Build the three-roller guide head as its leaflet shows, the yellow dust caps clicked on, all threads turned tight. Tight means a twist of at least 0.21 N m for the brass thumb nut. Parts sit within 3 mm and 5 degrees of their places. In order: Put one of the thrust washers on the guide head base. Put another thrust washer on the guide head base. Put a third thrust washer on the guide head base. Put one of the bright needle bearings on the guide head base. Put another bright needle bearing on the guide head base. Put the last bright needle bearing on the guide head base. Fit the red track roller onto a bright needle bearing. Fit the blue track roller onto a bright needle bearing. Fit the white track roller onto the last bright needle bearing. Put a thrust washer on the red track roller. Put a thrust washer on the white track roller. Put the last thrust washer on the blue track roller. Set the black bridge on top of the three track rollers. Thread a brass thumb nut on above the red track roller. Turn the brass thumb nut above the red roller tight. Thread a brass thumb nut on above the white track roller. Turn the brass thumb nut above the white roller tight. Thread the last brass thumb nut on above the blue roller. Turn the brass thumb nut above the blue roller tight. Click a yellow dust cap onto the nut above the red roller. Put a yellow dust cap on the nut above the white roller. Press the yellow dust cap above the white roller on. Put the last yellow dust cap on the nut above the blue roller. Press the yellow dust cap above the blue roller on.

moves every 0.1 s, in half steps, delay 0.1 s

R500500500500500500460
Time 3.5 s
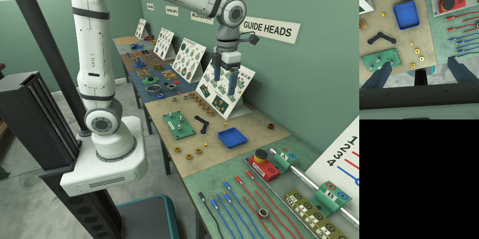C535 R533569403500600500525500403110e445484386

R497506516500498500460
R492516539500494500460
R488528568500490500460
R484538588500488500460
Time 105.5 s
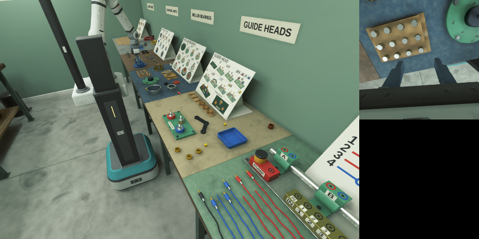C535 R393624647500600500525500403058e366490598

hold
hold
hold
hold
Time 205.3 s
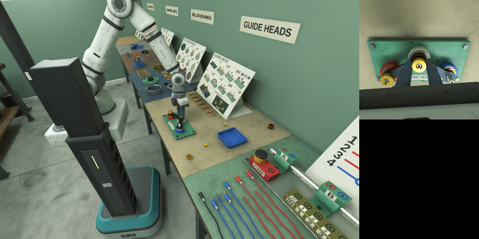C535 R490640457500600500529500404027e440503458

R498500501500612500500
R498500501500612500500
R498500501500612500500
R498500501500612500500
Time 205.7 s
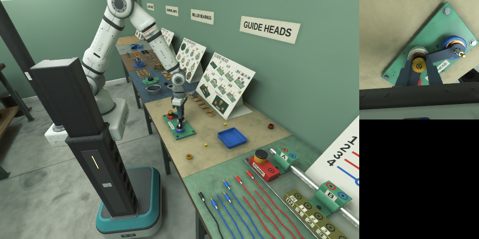C535 R490640457500600500449500414027e440503458

R498500501500614500500
R498500501499614498500
R498500501499612498500
R499500503500612500500
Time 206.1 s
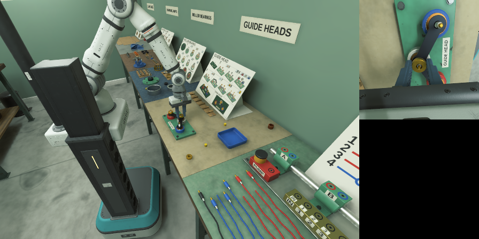C535 R490640457500600499402500480027e440503458

R499500503502614499500
R499500503501614497500
R501500502499612498500
R501500502500612500500
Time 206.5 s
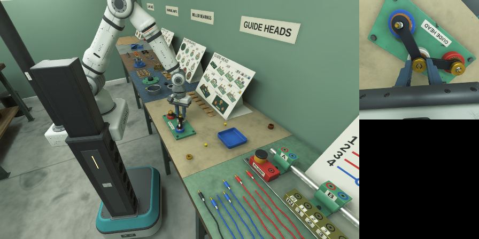C535 R490640457500600500420500560027e440503458

R501500502499612498500
R501500502499606498510
R501500502499568498506
hold
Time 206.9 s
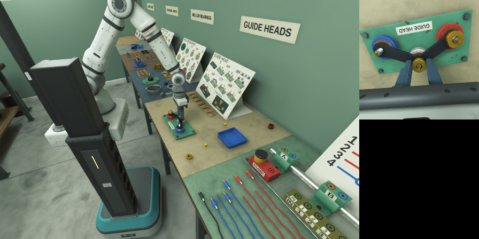C535 R490640457500600499477501597029e440503458

hold
hold
hold
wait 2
R500498500500454500500
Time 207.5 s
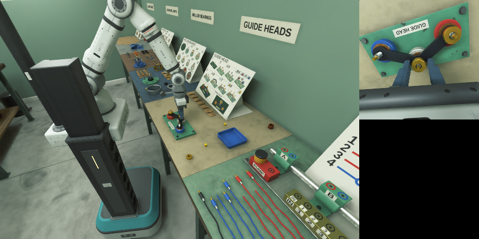C535 R490640457500600499478501598033e440503458

R500498500501408502500
R500500500501390502500
R500500500500388500500
R500500500500386500500
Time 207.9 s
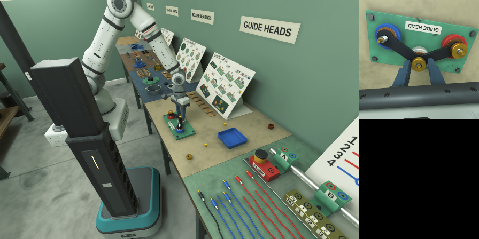C535 R490640457500600500425500566033e440503458

R500500500500386500500
R500500500501388502500
R500500500501388502500
R500500500500388500500
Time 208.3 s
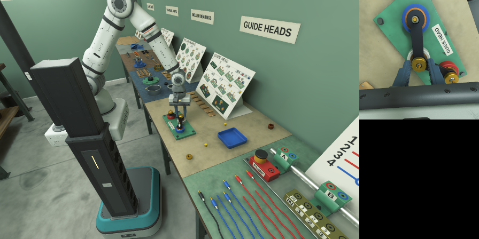C535 R490640457500600500401500488033e440503458

R500500500500386500500
R500498500500386500500
R500500500500388500500
R500500500498388501500
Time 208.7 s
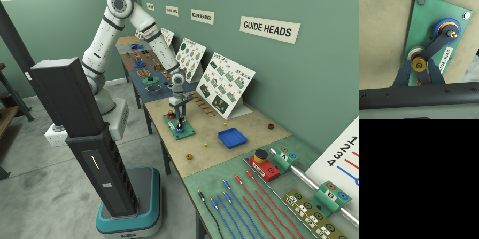C535 R490640457501600500443500418033e440503458

R500500500498388501500
R500500500500388500500
R500500500501386502500
R500498500501386502500
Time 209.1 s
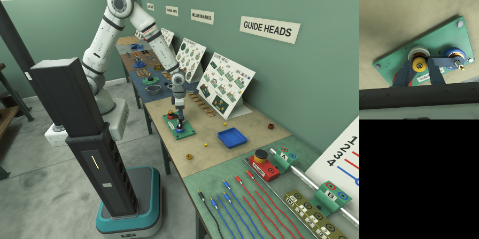C535 R490640457501600500522500402033e440503458

R500500500500388500500
R500500500500388500500
R500500500498388501500
R500500500500388500500
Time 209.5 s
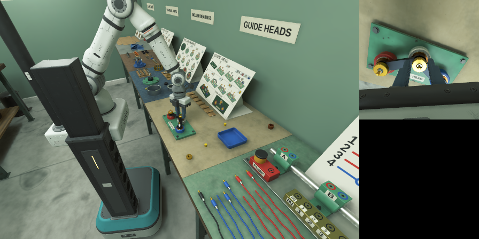C535 R490640457500600500587500451033e440503458

R500500500500386500500
R499498498500386500500
R500498500500388500500
R500500500500388500500
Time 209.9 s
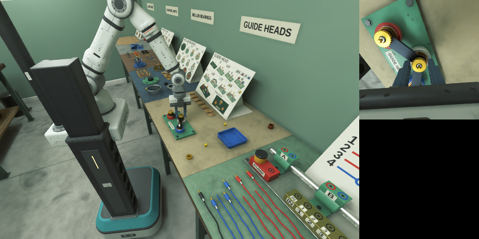C535 R490640457500600500595500532033e440503458

R500500500500388500500
R500500500500386500500
R500500500500394500500
R500500500500434500500
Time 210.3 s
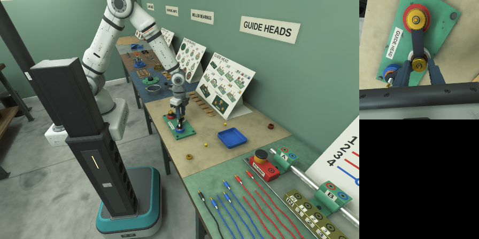C535 R490640457500600500540500591033e440503458

R500500500500476500500
hold
R500500500500500500484
hold
hold
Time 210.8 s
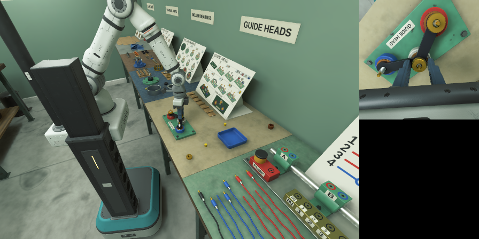C535 R490640457500600500522500598033e440503458

hold
hold
hold
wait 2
R500500500500546500500
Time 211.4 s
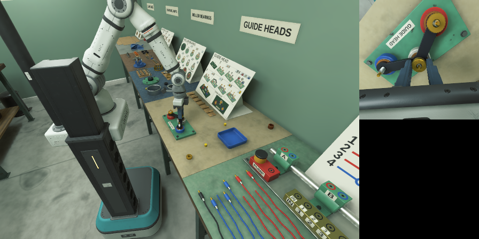C535 R490640457500600500522500598027e440503458

R500500500500594500500
R500500500500612500500
R500500500500612500500
R500500500500612500500
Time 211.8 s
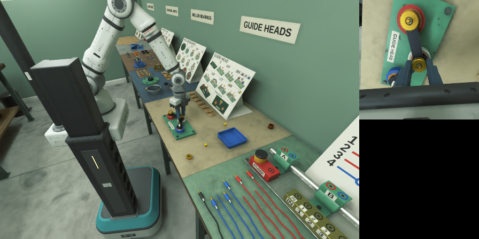C535 R490640457500600500582500557027e440503458

R500500500499612498500
R500500500499614498500
R500500500500614500500
R500500500500612500500
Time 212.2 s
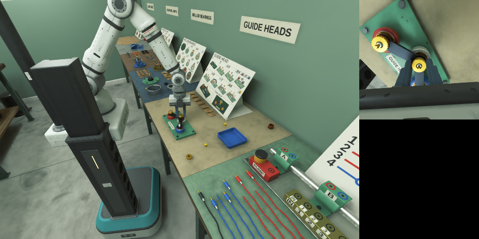C535 R490641457500600500597500477027e440503458

R500500500499612498500
R500500500499612498500
R500500500499614498500
R500500500500614500500
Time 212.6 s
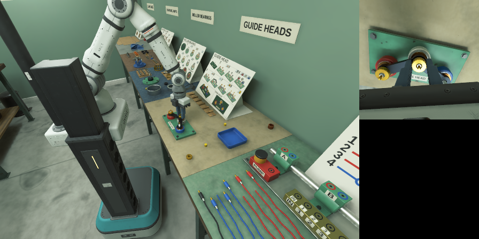C535 R490641457500600500548500412027e440503458

R500500500500612500500
R500500500499612498500
R500500500499612498500
R500500500500614500500
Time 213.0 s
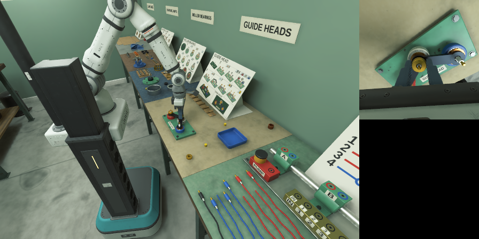C535 R490641457500600500468500405027e440503458

R500500500500614500500
R500500500499612498500
R500500500499612498500
R500500500500612500500
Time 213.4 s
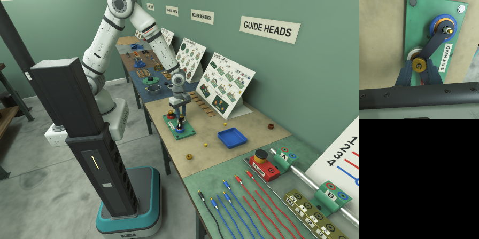C535 R490641457500600499408500460027e440503458

R500500500502614499500
R500500500501614497500
R500500500499612498500
R500500500499612498500
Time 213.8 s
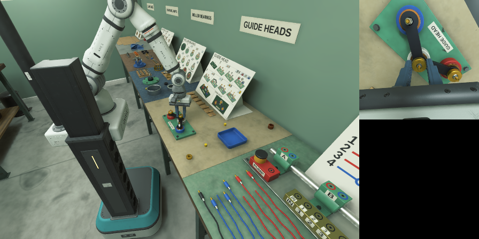C535 R490641457500600500409500541027e440503458

R500500500499614498500
R500500500499614498500
R500500500499604498510
R500500500500566500506
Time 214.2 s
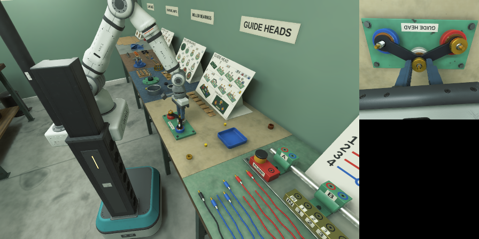C535 R490641457500600500467500595027e440503458

hold
hold
R500498500499500498500
hold
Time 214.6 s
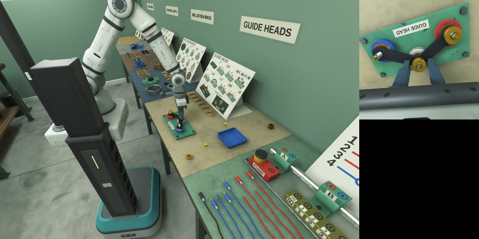C535 R490641457500600500478500598033e440503458

hold
hold
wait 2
R500500500500454500500
R500500500498408501500
